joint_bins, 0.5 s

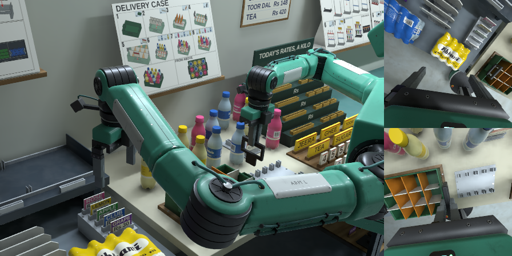R joints 89 42 -84 122 92 -95 100, 468 -141 183, 0 0 -100, -34 -94 0, 11. L joints 104 60 -87 90 -83 105 -149, 601 421 308, 0 0 -100, 0 -100 0, 110. Torso joints 590. Base. Camera 29 1241 901, 39 -81 -43, -89 -46 7

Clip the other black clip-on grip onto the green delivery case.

124 119 122 128 121 134 137 0 128 128 128 128 128 128 128 255 128 128 128 128
